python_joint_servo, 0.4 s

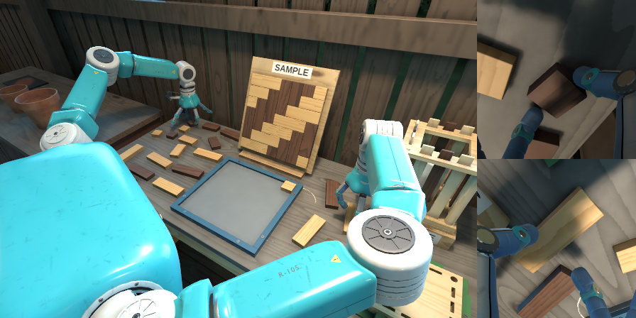R joints 100 48 -81 66 102 -90 -82, 594 -232 60, 0 0 -100, -50 86 0, 43, tips 0 -28 123, 96 0 108, 0 28 123, -96 0 108. L joints 110 79 -122 75 -60 71 96, 518 509 19, 0 -1 -100, 0 100 -1, 39, tips 0 27 123, 96 0 109, 0 -26 123, -93 0 111. Torso joints 291. Base. Camera 84 -448 588, 45 65 -60, 81 -59 -4
right.servo_j([1.737, 0.836, -1.419, 1.156, 1.779, -1.579, -1.424])
right.gripper.move(0.043)
right.move_thumb(0.000, -0.028, 0.123)
right.move_index(0.096, 0.000, 0.108)
right.move_middle(0.000, 0.028, 0.123)
right.move_ring(-0.096, 0.000, 0.108)
left.servo_j([1.925, 1.382, -2.127, 1.311, -1.047, 1.238, 1.675])
left.gripper.move(0.039)
left.move_thumb(0.000, 0.027, 0.123)
left.move_index(0.096, 0.000, 0.109)
left.move_middle(0.000, -0.026, 0.123)
left.move_ring(-0.093, 0.000, 0.111)
torso.move(0.291)
base.move(0.000, 0.000, 0.000)

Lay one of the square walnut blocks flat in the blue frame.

right.move_thumb(0.000, -0.028, 0.122)
right.move_index(0.097, 0.000, 0.109)
left.servo_j([1.916, 1.380, -2.127, 1.312, -1.049, 1.227, 1.675])
left.gripper.move(0.037)
left.move_thumb(0.000, 0.025, 0.123)
left.move_middle(0.000, -0.024, 0.123)
left.move_ring(-0.096, 0.000, 0.109)
